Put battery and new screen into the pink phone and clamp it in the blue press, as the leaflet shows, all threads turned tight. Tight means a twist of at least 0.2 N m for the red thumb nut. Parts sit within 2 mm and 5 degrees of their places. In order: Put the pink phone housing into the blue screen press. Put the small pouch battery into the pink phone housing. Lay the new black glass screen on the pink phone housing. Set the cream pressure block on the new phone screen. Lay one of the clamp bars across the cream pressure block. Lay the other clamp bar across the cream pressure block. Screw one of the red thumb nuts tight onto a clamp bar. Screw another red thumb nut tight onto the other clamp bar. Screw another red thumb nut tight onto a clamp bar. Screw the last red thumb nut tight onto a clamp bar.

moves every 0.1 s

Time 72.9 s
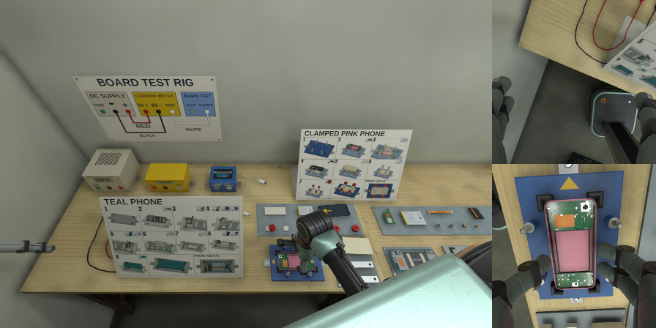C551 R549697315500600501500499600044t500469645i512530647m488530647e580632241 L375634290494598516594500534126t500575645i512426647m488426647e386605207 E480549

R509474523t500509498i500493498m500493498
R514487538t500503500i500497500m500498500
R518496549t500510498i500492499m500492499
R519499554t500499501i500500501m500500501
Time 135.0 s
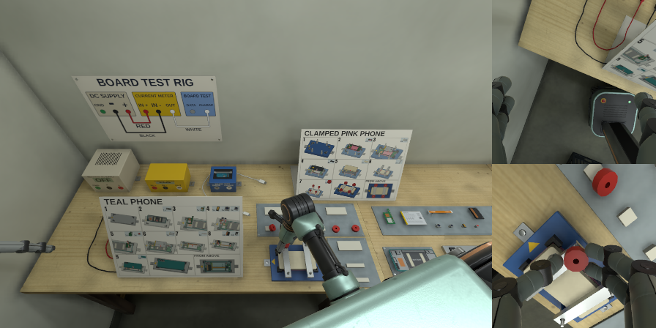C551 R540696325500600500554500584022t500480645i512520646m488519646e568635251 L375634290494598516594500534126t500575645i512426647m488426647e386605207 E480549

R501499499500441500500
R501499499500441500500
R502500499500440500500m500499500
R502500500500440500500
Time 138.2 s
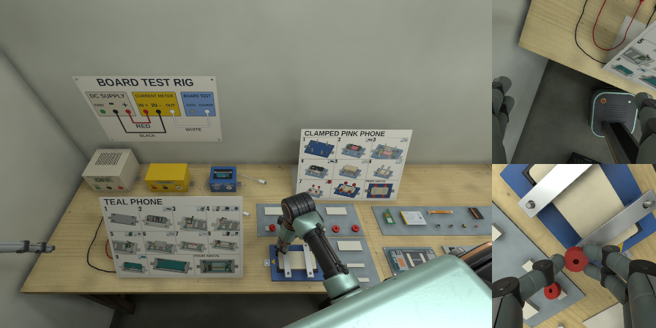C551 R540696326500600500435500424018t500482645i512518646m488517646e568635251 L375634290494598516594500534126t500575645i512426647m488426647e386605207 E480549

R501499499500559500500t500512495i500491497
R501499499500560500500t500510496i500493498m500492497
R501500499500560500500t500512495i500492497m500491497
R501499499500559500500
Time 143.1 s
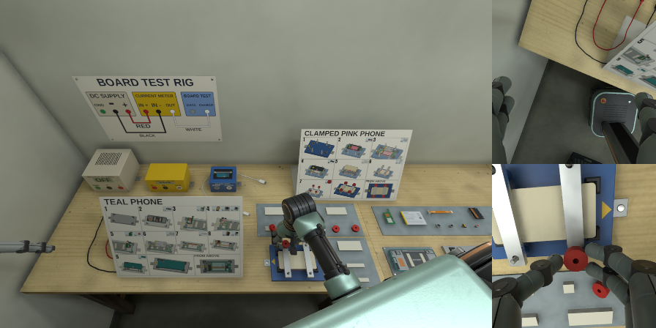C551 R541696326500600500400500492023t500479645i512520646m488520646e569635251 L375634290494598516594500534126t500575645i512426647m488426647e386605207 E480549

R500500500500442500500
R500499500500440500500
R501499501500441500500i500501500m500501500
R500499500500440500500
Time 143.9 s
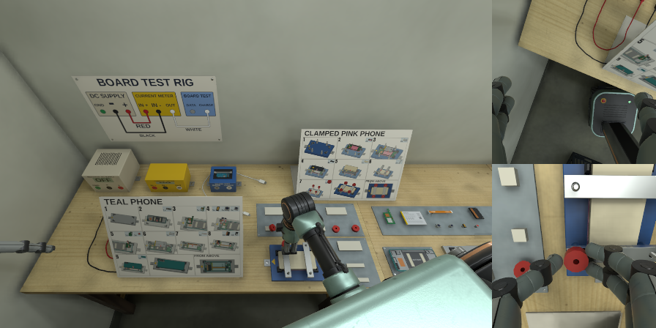C551 R540696326500600500510500400022t500481645i512519647m488519647e568635252 L375634290494598516594500534126t500575645i512426647m488426647e386605207 E480549

hold
Rt500502499i500498499m500499499
R501499500t500507497i500495498m500496498
Rt500512495i500491497m500492497
Rt500513495i500490497m500491497
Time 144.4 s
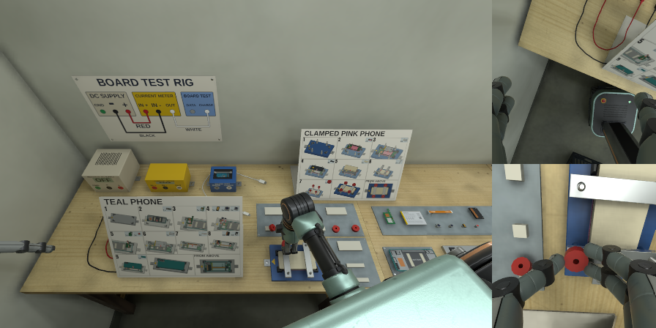C551 R540696326500600500512500401019t500482645i512518647m488518646e568635251 L375634290494598516594500534126t500575645i512426647m488426647e386605207 E480549

Rm500490497
Ri500490497
hold
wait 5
R501498499500523500500
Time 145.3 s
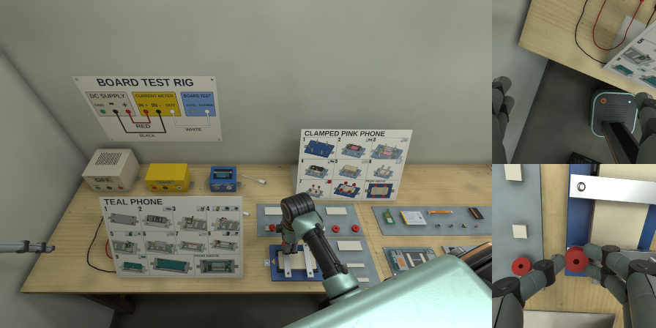C551 R540696326500600500510500401018t500483645i512518646m488517646e568635251 L375634290494598516594500534126t500575645i512426647m488426647e386605207 E480549

R501498499500547500500
R502498499500559500500
R502498499500560500500t500511496i500491497m500492497
R501498499500560500500m500491497
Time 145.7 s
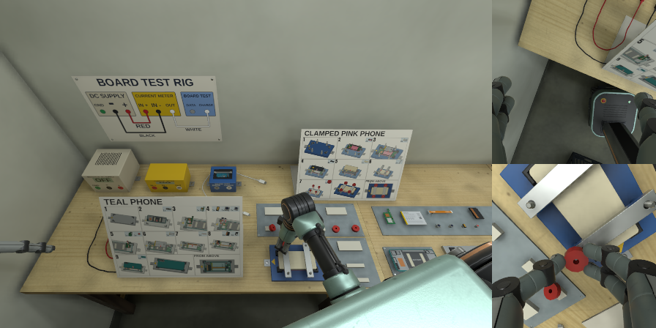C551 R540696326500600500434500425018t500482645i512518647m488517646e568635251 L375634290494598516594500534126t500575645i512426647m488426647e386605207 E480549

R501498499500560500500t500512496
R501499499500559500500t500512495
R501499499500559500500
R500498499500559500500t500510496i500492497m500492497
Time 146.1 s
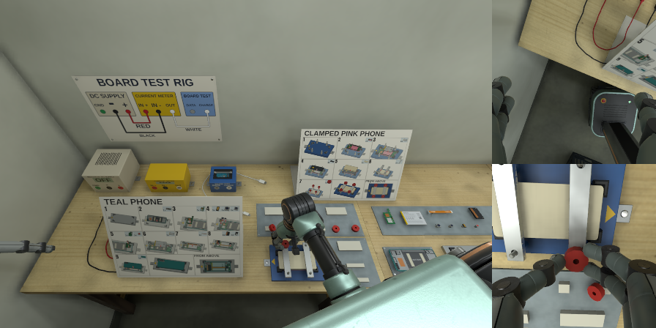C551 R540696326500600500400500500018t500483645i512518647m488517646e568635251 L375634290494598516594500534126t500575645i512426647m488426647e386605207 E480549

R500498499500558500500t500511496i500491497m500491497
R500499499501560500500t500508497i500493498m500494498
R500498499501560500500t500510496i500492497m500493498
R500498499500559500500t500512495i500491496m500492497
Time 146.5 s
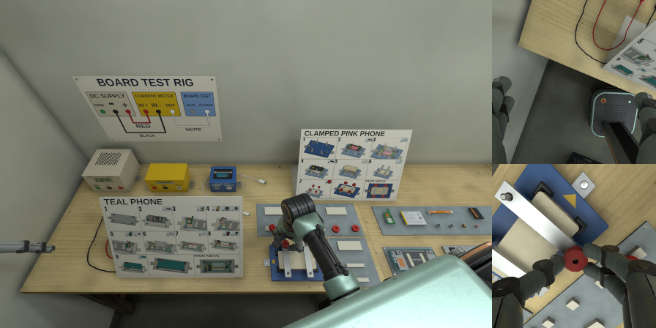C551 R540696325500600500434500575018t500482645i512517646m488517646e568635251 L375634290494598516594500534126t500575645i512426647m488426647e386605207 E480549

R500499499500559501500t500513495i500491497m500491497
R500499499500560500500t500509497i500494498m500494498
R500498499500559500500t500511496i500493498m500493498
R500498500500559500500t500513495i500491497m500492497
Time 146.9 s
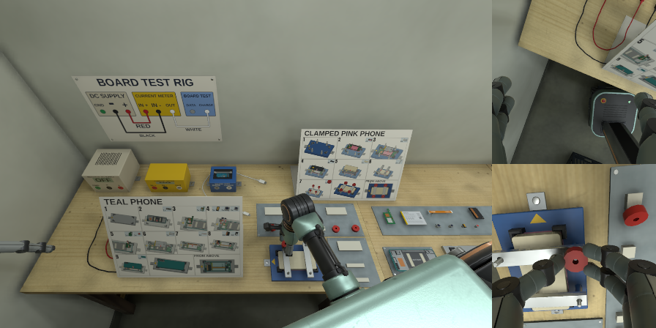C551 R540696325500600500512500599018t500482645i512517646m488517646e568635251 L375634290494598516594500534126t500575645i512426647m488426647e386605207 E480549

R500499500500560500500m500491497
R500499500500560500500
R500498500500559500500
R500498500500560500500
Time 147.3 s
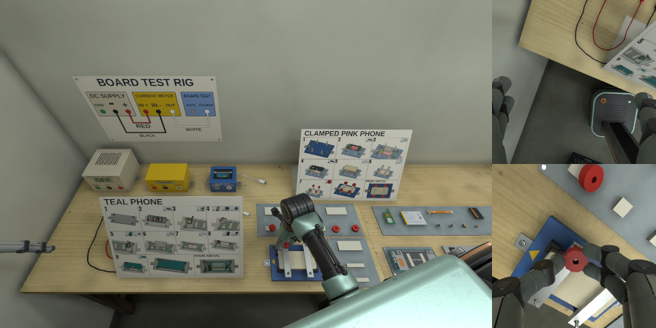C551 R539696325500600500583500556018t500482645i512517646m488517646e568635251 L375634290494598516594500534126t500575645i512426647m488426647e386605207 E480549

R500499501500560500500
R500499501500559500500
R501498500500559500500
R501498500500558500500
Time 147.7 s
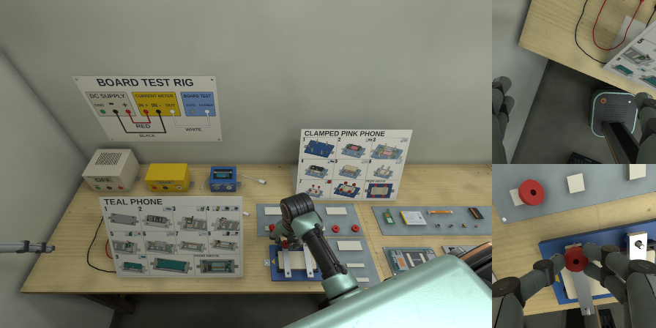C551 R539696326500600500597500475018t500482645i512517646m488517646e568635251 L375634290494598516594500534126t500575645i512426647m488426647e386605207 E480549

R501499501500560500500
R501499500500559500500t500511496
R501498500500543500500t500505498i500496499m500496499
R501498500500519500500t500499500i500501500m500501500
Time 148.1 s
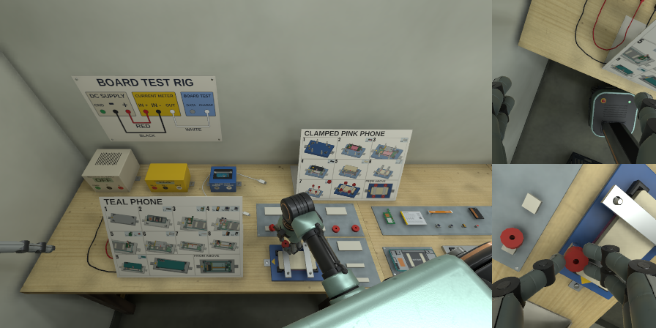C551 R540696326500600500558500419019t500482645i512518647m488518647e568635252 L375634290494598516594500534126t500575645i512426647m488426647e386605207 E480549

Rt500498500i500502500m500502500
Rt500497500i500502500m500502500
R501499499500500500500t500498500
hold
R501500499500483500500
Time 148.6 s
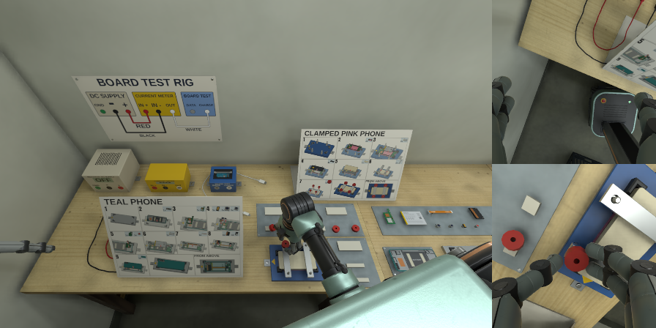C551 R540696326500600500558500418024t500479645i512520647m488520647e568635252 L375634290494598516594500534126t500575645i512426647m488426647e386605207 E480549

R500500499500460500500
R500499498500445500500
R500499498501442500500
R501500498501440500500
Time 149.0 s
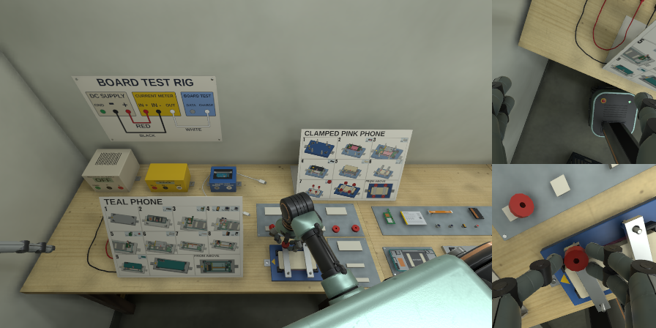C551 R539696326500600500596500472024t500479645i512520647m488520647e567635251 L375634290494598516594500534126t500575645i512426647m488426647e386605207 E480549

R501500498500441500500
R501499498500442500500
R501499499500440500500
R502500499500440500500
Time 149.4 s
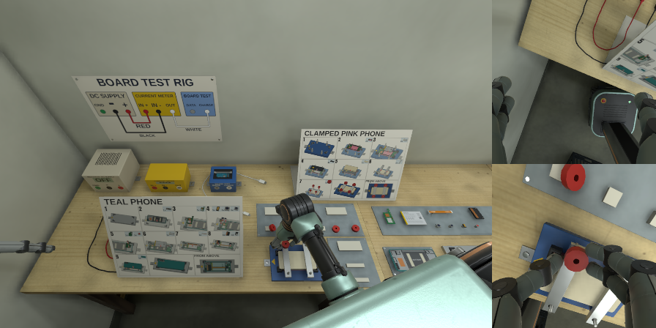C551 R539696325500600501584500554024t500479645i512520647m488520647e567635251 L375634290494598516594500534126t500575645i512426647m488426647e386605207 E480549

R502500499500441500500
R502499498500440500500
R502499499500441500500t500499500
R502499499500442500500
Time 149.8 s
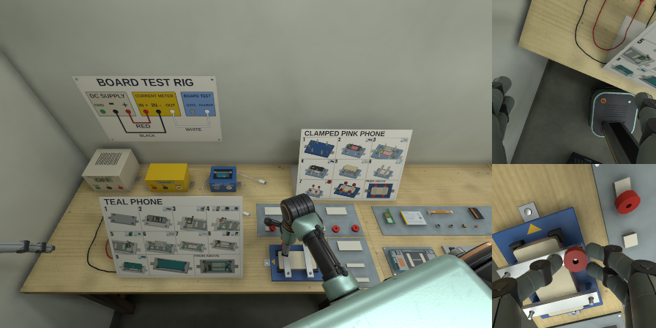C551 R540696325500600501515499599024t500479645i512520647m488520647e568635250 L375634290494598516594500534126t500575645i512426647m488426647e386605207 E480549

R502500500500441500500
R502500500500440500500
R502499500500440500500
R502499500500442500500
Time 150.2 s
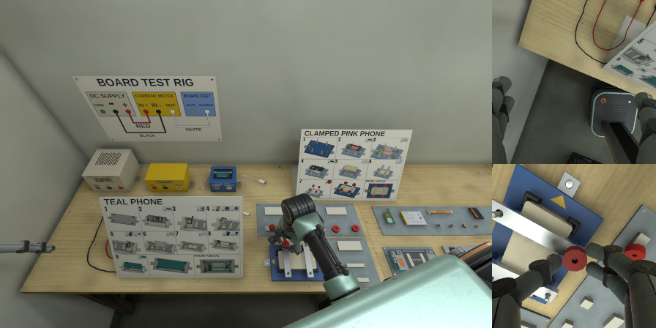C551 R540696325500600501435500576025t500478645i512520647m488520647e569635251 L375634290494598516594500534126t500575645i512426647m488426647e386605207 E480549

R501499500500441500500
R501500500500441500500
R501500500500442500500
R501499500500440500500
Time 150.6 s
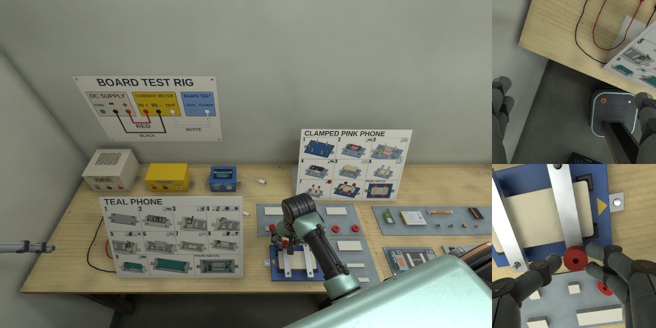C551 R540696326500600500400500502025t500478645i512520647m488520647e569635251 L375634290494598516594500534126t500575645i512426647m488426647e386605207 E480549

R500499500500441500500
R500499500500440500500
R500500500500440500500
R500499500500440500500
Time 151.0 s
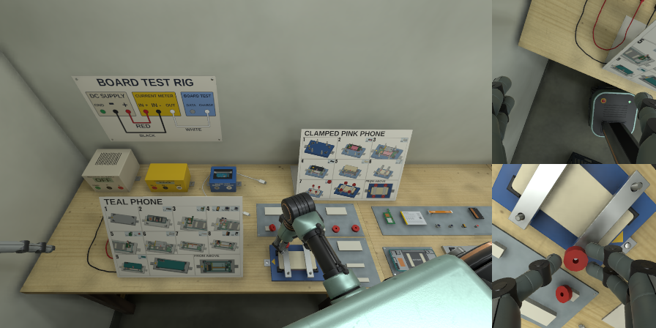C551 R540696326500600500432500426025t500478645i512520647m488520647e568635251 L375634290494598516594500534126t500575645i512426647m488426647e386605207 E480549

R500499500500441500500
R500499500500441500500
R500499500500451501500t500505500i500494500m500495500
R500499500500474501500
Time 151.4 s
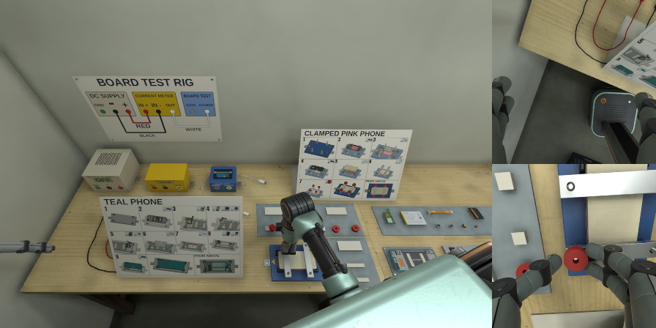C551 R540696326500600500505500400024t500479645i512520647m488520647e568635252 L375634290494598516594500534126t500575645i512426647m488426647e386605207 E480549

R501499500501492500500t500505500i500498500m500495500
Rt500502499i500497498m500498499
R501500500t500507497i500492497m500494497
Rt500511495i500489496m500491496
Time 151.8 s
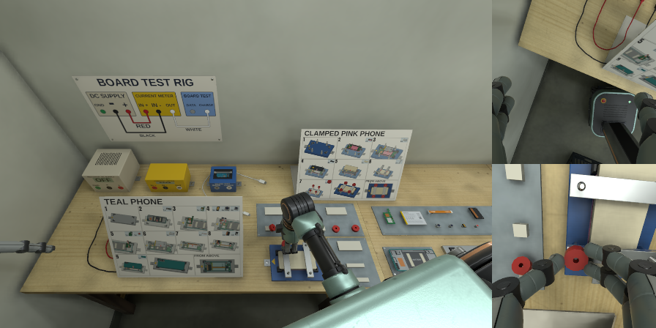C551 R540696326500600501513501401020t500482645i512519647m488518647e568635252 L375634290494598516594500534126t500575645i512426647m488426647e386605207 E480549

Rt500508496i500491497m500493497
Rt500508497m500493498
hold
Rt500509497i500490497m500492498
hold
R501499500500511500500t500514494i500486495m500488495
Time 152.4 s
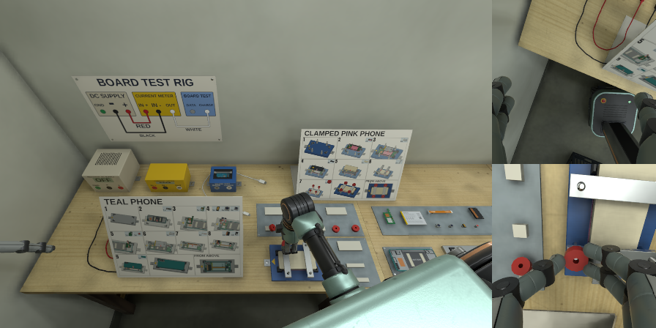C551 R540696326500600500511500401018t500482645i512518647m488517647e568635251 L375634290494598516594500534126t500575645i512426647m488426647e386605207 E480549

R502499500500533500500t500520491i500482493m500483493
R502499500500551500500t500522489i500480492m500482492
R502499499500557500500
R502499499500559500500
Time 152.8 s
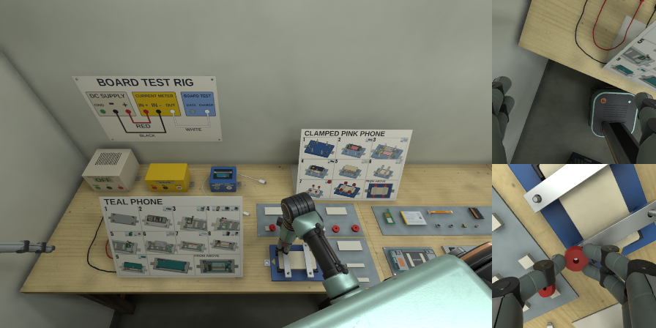C551 R540696326500600500444500417016t500483644i512517646m488516646e568635251 L375634290494598516594500534126t500575645i512426647m488426647e386605207 E480549

R501499499500559500500t500521490m500482493
R501499499500560500500
R501499499500560501500
R501499498500560501500
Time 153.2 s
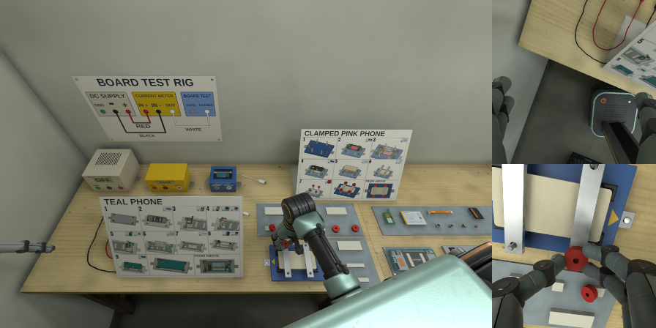C551 R540696326500600500401500488016t500483644i512517646m488516646e569635251 L375634290494598516594500534126t500575645i512426647m488426647e386605207 E480549

R501499498500559500500
R500499499500559500500
R500499499500559500500
R500499499500560500500
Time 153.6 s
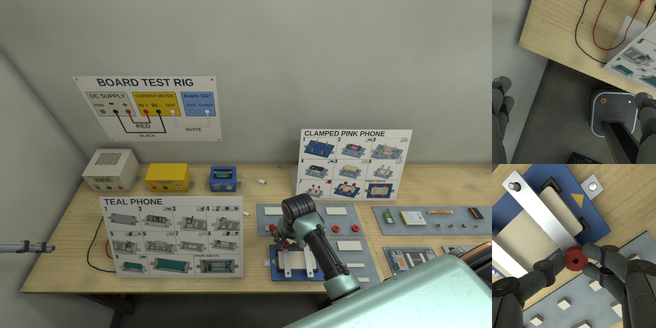C551 R540696325500600500425500566016t500483644i512517646m488516646e569635251 L375634290494598516594500534126t500575645i512426647m488426647e386605207 E480549

R500499499500560500500
R500499499500559500500
R499499499500560500500
R499499500500559500500
